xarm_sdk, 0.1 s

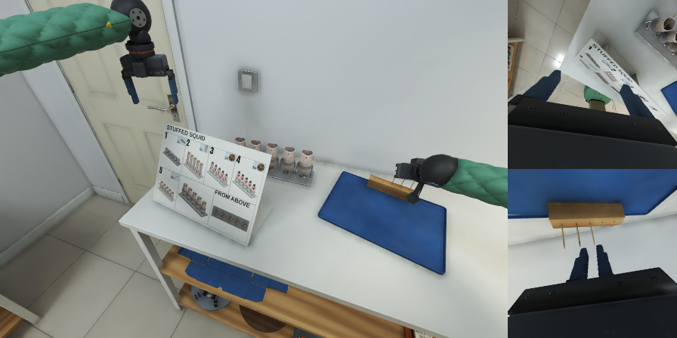R 749 -530 122, 72 -19 -67, 25 97 0, 17. L 805 297 375, 0 0 -100, 0 -100 0, 110. Base. Camera 148 -2 638, 78 0 -63, 0 -100 0
right.set_servo_cartesian([748.8, -530.3, 122.5, 180.0, 47.9, 165.3])
right.set_gripper_position(128)
left.set_servo_cartesian([805.3, 297.2, 375.2, -179.9, 0.1, 0.0])
left.set_gripper_position(850)
base.move(0.0, 0.0, 0.0)

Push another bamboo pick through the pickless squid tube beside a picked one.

right.set_servo_cartesian([749.9, -528.4, 122.5, 180.0, 47.9, 165.3])
left.set_servo_cartesian([805.8, 297.4, 374.6, -179.9, 0.0, 0.0])
base.move(0.1, 0.1, 0.0)
